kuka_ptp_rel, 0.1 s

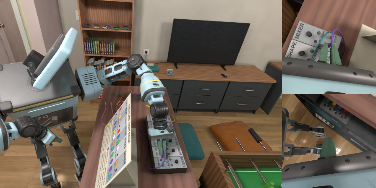R joints 139 30 -102 137 -78 45 -5, 286 10 61, -17 50 -85, 95 31 -1, 0. L joints -8 132 19 90 130 -33 -10, 634 409 90, 51 -18 -84, -34 -94 -1, 9. Torso joints 346. Base. Camera 1005 -9 781, -68 48 -55, 54 84 7

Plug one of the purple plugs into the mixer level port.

R: PTP_REL {A1 -0.01, A2 0.05, A3 -0.01, A4 0.02, A5 0.01, A6 0.00, A7 -0.04}
R: GRIP(0.3)
L: PTP_REL {A1 -0.14, A2 0.10, A3 -0.12, A4 0.23, A5 -0.16, A6 0.39, A7 0.24}
L: GRIP(0.0)
